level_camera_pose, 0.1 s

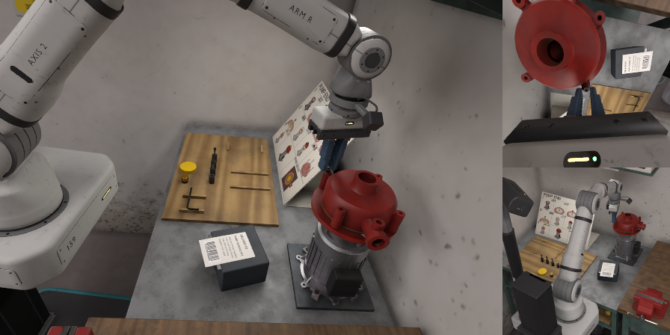R 198 343 520, 0 100 0, -96 0 -28, 13. Base. Camera 637, 6 58 81, 99 -11 0
R550586380500600500404500472013 B500500500

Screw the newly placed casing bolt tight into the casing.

R549586380500600500430500428013
